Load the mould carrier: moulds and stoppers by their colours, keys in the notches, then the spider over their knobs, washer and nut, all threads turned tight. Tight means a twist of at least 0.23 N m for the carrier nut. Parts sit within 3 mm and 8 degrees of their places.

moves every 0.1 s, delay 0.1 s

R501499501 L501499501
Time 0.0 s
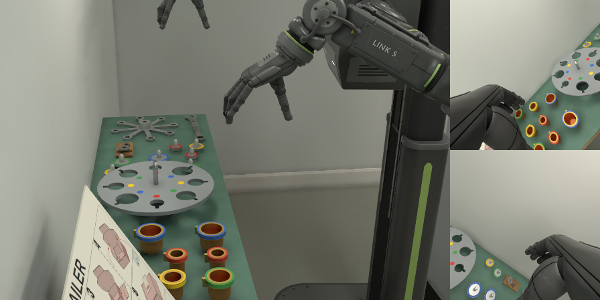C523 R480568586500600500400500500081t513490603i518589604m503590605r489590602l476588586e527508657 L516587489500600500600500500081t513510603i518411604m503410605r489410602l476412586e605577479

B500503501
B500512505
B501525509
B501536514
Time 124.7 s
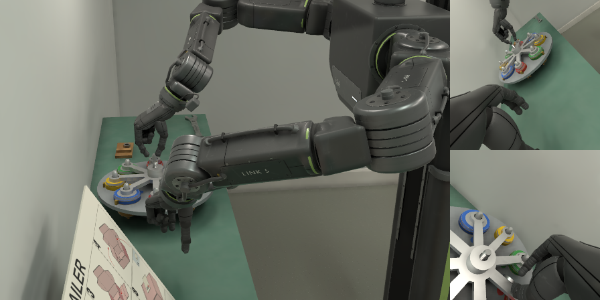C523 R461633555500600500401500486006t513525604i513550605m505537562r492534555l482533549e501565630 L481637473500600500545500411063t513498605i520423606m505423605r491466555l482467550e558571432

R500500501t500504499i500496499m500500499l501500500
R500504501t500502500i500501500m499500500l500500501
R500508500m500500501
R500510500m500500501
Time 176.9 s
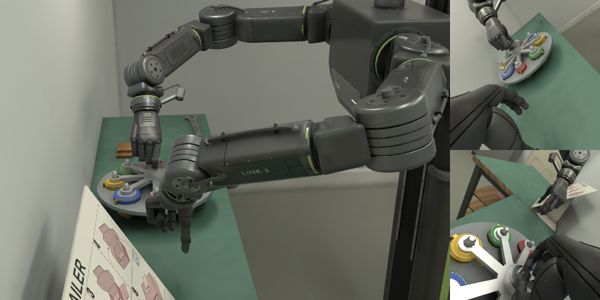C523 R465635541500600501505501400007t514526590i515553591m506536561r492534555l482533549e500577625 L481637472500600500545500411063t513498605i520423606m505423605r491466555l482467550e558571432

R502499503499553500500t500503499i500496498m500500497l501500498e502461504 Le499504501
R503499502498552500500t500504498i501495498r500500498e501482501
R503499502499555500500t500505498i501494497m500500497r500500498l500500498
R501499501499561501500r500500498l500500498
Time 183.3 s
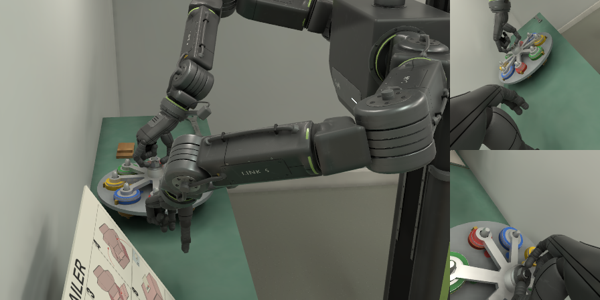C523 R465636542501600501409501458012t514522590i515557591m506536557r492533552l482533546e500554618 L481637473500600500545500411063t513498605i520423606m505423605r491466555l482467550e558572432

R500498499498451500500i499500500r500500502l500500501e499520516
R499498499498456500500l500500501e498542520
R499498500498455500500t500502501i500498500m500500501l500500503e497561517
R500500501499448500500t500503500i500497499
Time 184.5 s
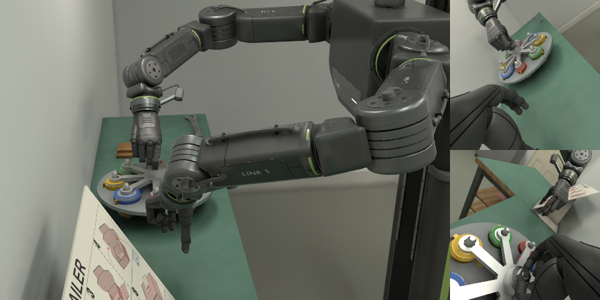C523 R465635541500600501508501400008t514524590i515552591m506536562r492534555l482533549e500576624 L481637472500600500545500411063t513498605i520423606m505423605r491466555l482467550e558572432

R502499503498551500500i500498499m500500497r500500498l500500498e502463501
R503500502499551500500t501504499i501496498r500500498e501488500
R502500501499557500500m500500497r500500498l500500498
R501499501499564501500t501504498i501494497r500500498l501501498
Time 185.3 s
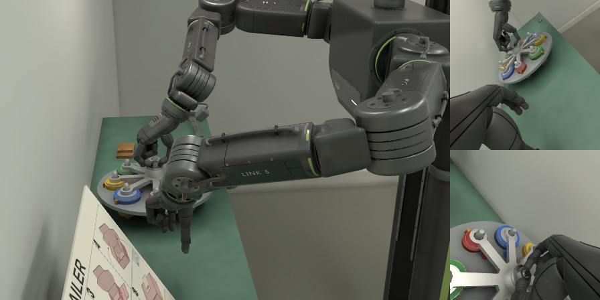C523 R465636542501600500402501479007t515525590i515553591m506536554r492534549l482534545e498566618 L481637473500600500545500411063t513498605i520423606m505423605r491466555l482467550e558572432

R502498501501535501500t500501500i500500499m500500501r500500501l500500501e503479458
R501498501t500499500i500501500
Rt500498500i500502500
R500499503500490500500t500497500i500503500e501495504
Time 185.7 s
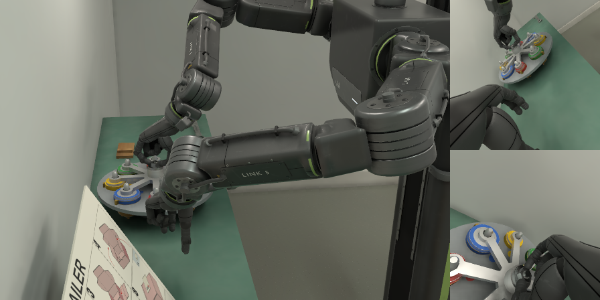C523 R465635541500600500404500528008t514525590i515554591m506536555r492534549l482534544e499558603 L481637472500600500545500411063t513498605i520423606m505423605r491466555l482467550e558572432

R500499501500467500500t500498500i500502500
R500499501500447500500e502491538
R501499501500437500500i500501500m500500502r500500502l500500501
R501499501500436500500m500500504r500499502l501499502e504494537
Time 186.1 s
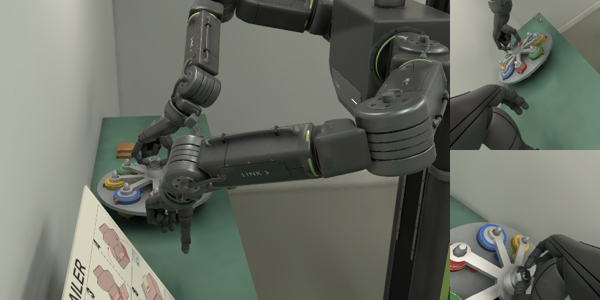C523 R465635541500600500400500497012t514522590i515556591m506536555r492534550l482534545e499556609 L481637472500600500545500411063t513498605i520423606m505423605r491466555l482467550e558572432

R501500501500439499500m500500505r500500502l501499503
R501500500499443499500m500500505r500500502e504492515
R500499500499450500500r500500502l500499502e501502510
R499498499498456501500e498526518
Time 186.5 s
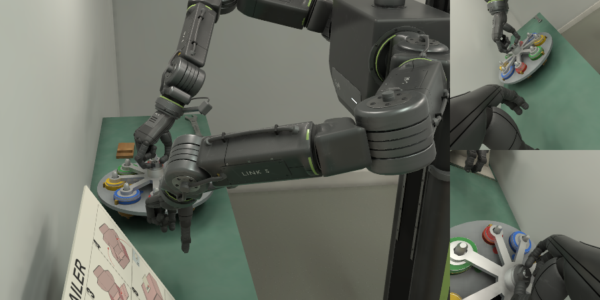C523 R465636542501600502430502429013t514522590i515558591m506536560r492533552l483533548e501553619 L481637473500600500545500411063t513498605i520423606m505423605r491466555l482467550e558572432

R499498499498460501500r500500502l500500501e496550522
R500499500499456500500l500500501e497566518 Le499500501
R501500502499446499500
R502499501498450499500l500500501
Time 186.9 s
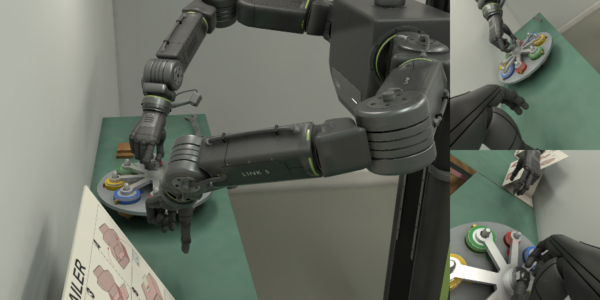C523 R465635541500600502469501405012t514522590i515557591m506536562r492533554l482533549e500566626 L481637472500600500545500411063t513498605i520423606m505423605r491466555l482467550e558572432

R503499500497468499500
R503499500498486500500
hold
hold
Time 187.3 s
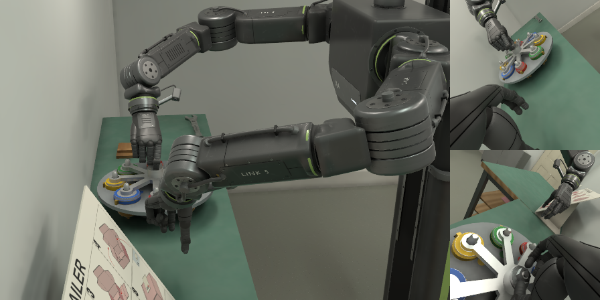C523 R465635541501600500521500402012t514522590i515557591m506536562r492533555l482533550e499578623 L481637472500600500545500411063t513498605i520423606m505423605r491466555l482467550e558572432

hold
R500499501501489501500
R500499501501480501500t500503499i500497499m500500499l500500499
R501499501500482501500t500502500i500498500m500500501l500501500
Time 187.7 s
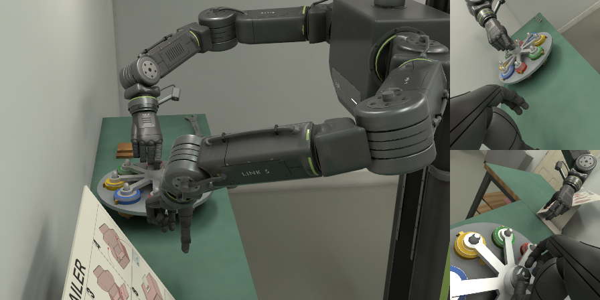C523 R465635541500600500525500403012t514522590i515557591m506536562r492533555l482533550e499578622 L481637473500600500545500411063t513498605i520423606m505423605r491466555l482467550e558572432

R501499501t500504501i500496501l500500501
R501499501500498500500t500503501i500496501l500500501
R501499502500505500500t500501500i500495500
R500499502501524500500t500499499i500499499e502490516
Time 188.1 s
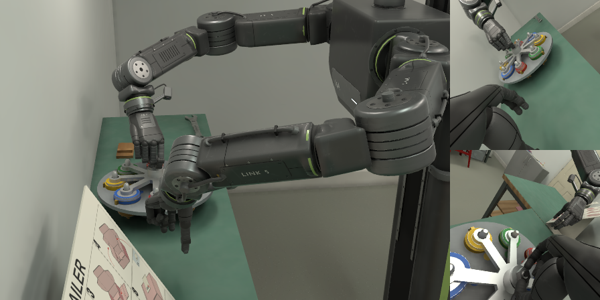C523 R465635541500600500540500408007t514525591i515553592m506536563r492533555l482533550e499580618 L481637473500600500545500411063t513498605i520423606m505423605r491466555l482467550e558572432

R500500502501543501500t500502498i500497498m500500499l500500499
R500500502500553501500t501505498i501494497m500500497r500500498l501500498e503467525
R501499502499553501500t501506498i502493497
R502499503498551500500i501493497m500500497r500500497l501500498
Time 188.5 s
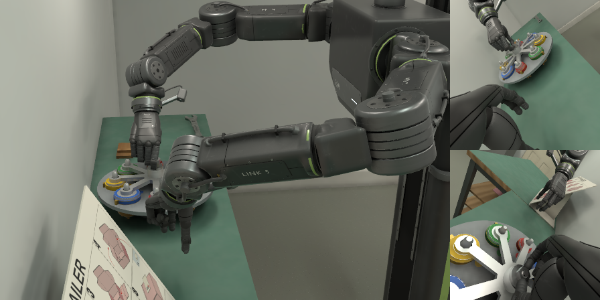C523 R464635541499600502499502400007t514525590i515553591m506536562r492533555l482533550e500574625 L481637472500600500545500411063t513498605i520423606m505423605r491466555l482467550e558572432

R503499502498549500500t500507498i501492497m500500497l501500498e502478502
R503499502498548500500r500500498l500500498e500502500
R502499502499552501500t501506498m500500497r500500498l500500498
R501499502499559502500r500500498l500500498
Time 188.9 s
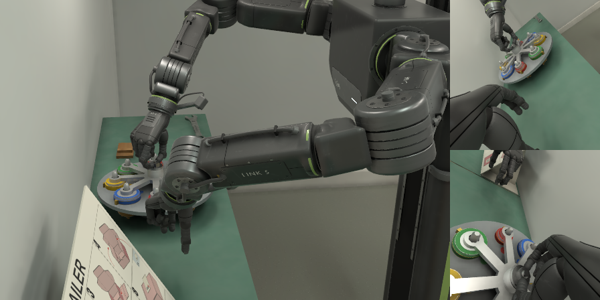C523 R465635541501600502441502419006t513526590i515553592m506536558r492533552l483533547e500564627 L481637472500600500545500411063t513498605i520423606m505423605r491466555l482467550e558572432

R501499501499565502500m500500497r500500498e493506466
R502499501499567502500e494491453
R502498501500555502500t500503499i501496498m500500499e496483450
R501498501500532501500t500501500i500501500m500500502r500500501l500500501e499483465
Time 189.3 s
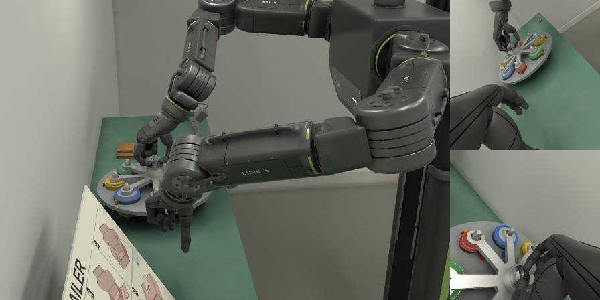C523 R465635542501600500402501482006t515526590i515552592m506536555r492533549l483533545e498566618 L481637473500600500545500411063t513498605i520423606m505423605r491466555l482467550e558572432

Rt500499500m500500502
R501499502500502500500i500502500
R500500502501488500500t501498501i500503500
R500500501501467500500t500497500i499503500e502495521
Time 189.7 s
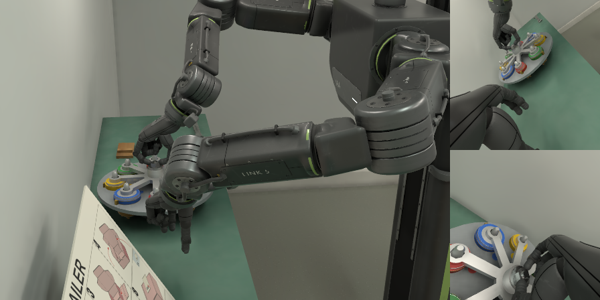C523 R465635542500600500400500509008t514525591i515553592m506536556r492533550l482533546e498561610 L481637472500600500545500411063t513498605i520423606m505423605r491466555l482467550e558572432

R500499500500450500500
R501499501499441500500t500499499e505493534
R501499501499441500500i500501500m500500502r500500502l500500501
R501499501499446500500m500500504l500500502
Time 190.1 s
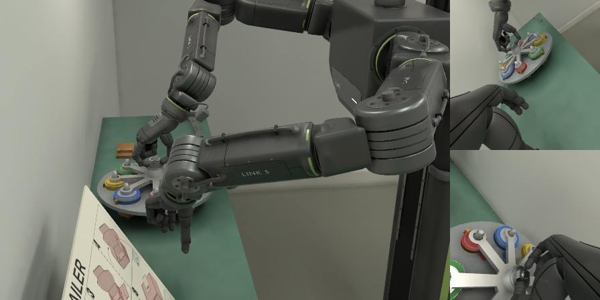C523 R465635542500600501409501460012t514522590i514556592m506536556r492533550l482533546e499560619 L481637473500600500545500411063t513498605i520423606m505423605r491466555l482467550e558572432

R500498500499452500500
R500498500499456500500i500500499r500500501
R499498500499458500500r500500501l500500501
R500498500499458500500
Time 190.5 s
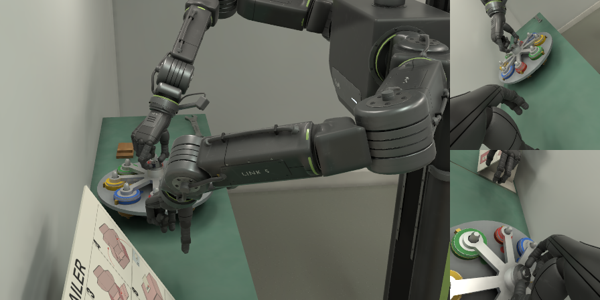C523 R465636542500600502444502417013t514522590i514558592m506536560r492533552l482533548e500557623 L481637472500600500545500411063t513498605i520423606m505423605r491466555l482467550e558572432

R501499500499453500500m500500501r499500501l500500501
R501500500499446500500m500500502r499500501l500500501e495544484
R502500500499440499500r500500501l500500501
R503499499499438499500
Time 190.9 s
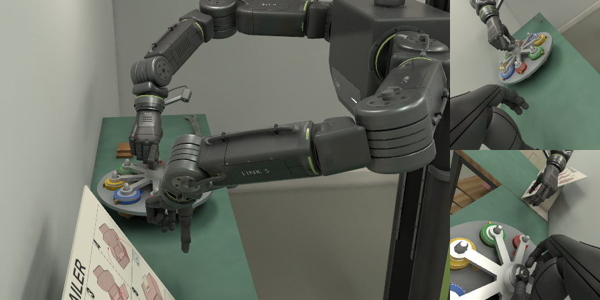C523 R464635542500600502504502400013t514522590i514558591m506536561r492533554l482533549e499572624 L481637473500600500545500411063t513498605i520423606m505423605r491466555l482467550e558572432

R503498499498452499500r500501501
R503499500499473500500
Rr500501501
hold
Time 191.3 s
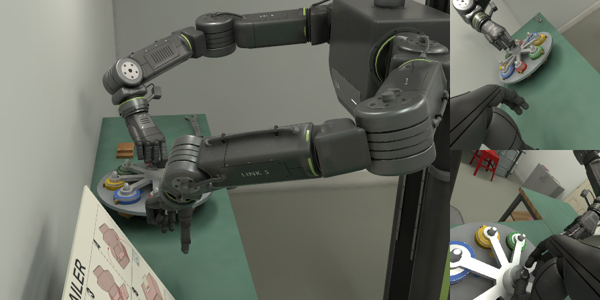C523 R465635541500600500558500419013t514522590i514558591m506536562r492533555l482533550e498579611 L481637472500600500545500411063t513498605i520423606m505423605r491466555l482467550e558572432

hold
R501499501500502500500t500501500i500499500
R501499500500503500500t500502500i500498500
Rt500508497i501492497m500500499r500500499l501500499
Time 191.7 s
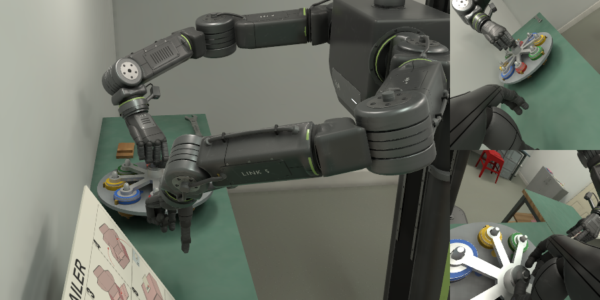C523 R465635541500600500562500421013t514522590i514558591m506536562r492534555l482533550e498579611 L481637473500600500545500411063t513498605i520423606m505423605r491466555l482467550e558572432

Rt500504500i500496500m499500500r499500500l500500501
Rt500502501i500496501l500500501
Rt501500500i500498500
Rt501508496i502491495m500500498r500500498l500500498
